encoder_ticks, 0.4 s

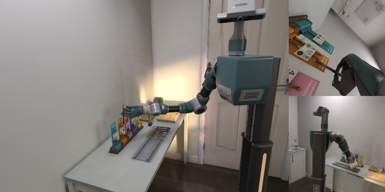R joints 6 32 -12 97 -16 0 -40, 644 -257 224, 92 -39 6, 39 92 8, 0, tips 18 35 106, 19 54 108, 6 43 69, -10 41 62, -21 40 55. Torso joints 792. Base. Camera 523 851 625, -3 -96 -26, -100 4 -5
2114,2413,1913,3157,1865,2046,1595,0,18,35,106,19,54,108,6,43,69,-10,41,62,-21,40,55,792,0,0,2048

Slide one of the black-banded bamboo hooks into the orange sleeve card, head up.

2144,2416,1895,3111,1867,2059,1597,0,18,36,105,19,53,107,6,43,69,-10,41,62,-21,40,56,792,0,0,2048
